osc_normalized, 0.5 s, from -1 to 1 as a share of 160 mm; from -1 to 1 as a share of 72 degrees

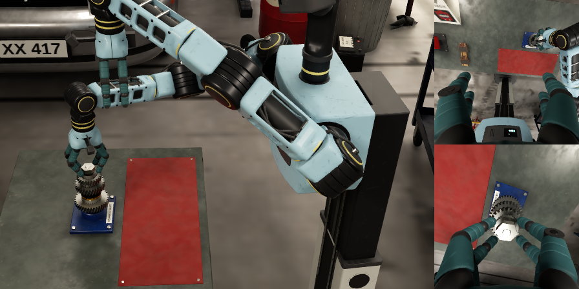R 584 -226 180, 0 -1 -100, 98 22 0, 32, tips 18 -24 131, 19 24 131, -19 24 131, -19 -24 131. L 493 -19 557, 0 0 -100, 0 -100 0, 112, tips 19 66 131, 19 -66 131, -19 -66 131, -19 66 131. Base. Camera 483 1188 1278, -14 -79 -59, -99 16 3

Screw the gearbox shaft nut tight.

[0.000, 0.003, 0.001, -0.003, 0.002, 0.799, 0.42, 0.000, 0.000, 0.000, 0.000, 0.000, 0.000, 0.000, 0.000, 0.000, 0.000, 0.000, 0.000, 0.000, 0.000, 0.000, 0.000, 0.000, 0.000, -1.00, 0.000, 0.000, 0.000, 0.000, 0.000, 0.000, 0.000, 0.000, 0.000, 0.000, 0.000, 0.000, 0.000, 0.000, 0.000]
